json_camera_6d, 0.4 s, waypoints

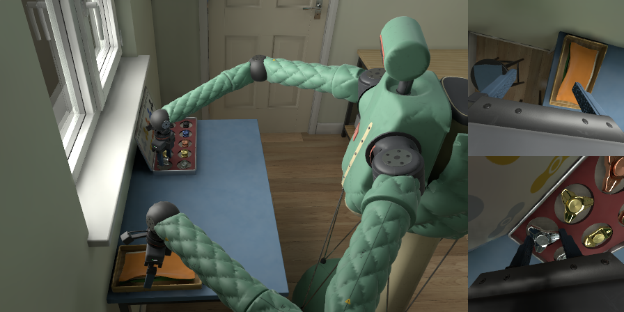R -304 14 1843, -3 78 62, 45 -55 71, 51. L -241 318 1202, -28 76 59, -5 -63 78, 110. Base. Camera 1217, 2 -78 -63
{"right": {"position": [-0.304, 0.014, 1.843], "rotation": [-0.894, -0.297, 0.335, 0.447, -0.550, 0.705], "gripper": 0.051}, "left": {"position": [-0.241, 0.318, 1.202], "rotation": [-0.957, -0.190, -0.218, -0.053, -0.628, 0.777], "gripper": 0.110}, "base": [0.000, 0.000, 0.000]}

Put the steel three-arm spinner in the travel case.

{"right": {"position": [-0.305, 0.023, 1.850], "rotation": [-0.894, -0.297, 0.335, 0.447, -0.551, 0.704], "gripper": 0.041}, "left": {"position": [-0.241, 0.318, 1.202], "rotation": [-0.957, -0.190, -0.219, -0.053, -0.628, 0.777], "gripper": 0.110}, "base": [0.000, 0.000, 0.000]}
